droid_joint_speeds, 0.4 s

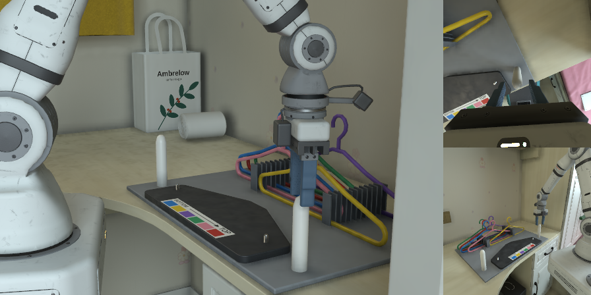R joints -2 18 123 0 39 3, 480 18 138, -1 0 -100, -2 -100 0, 50. Torso joints 446. Base. Camera 225 -839 413, 14 96 -22, 99 -15 0

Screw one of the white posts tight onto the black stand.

[0.00, 0.21, 0.06, 0.00, -0.27, 0.00, 0.54, 0.000, 0.000, 0.000, 0.000]
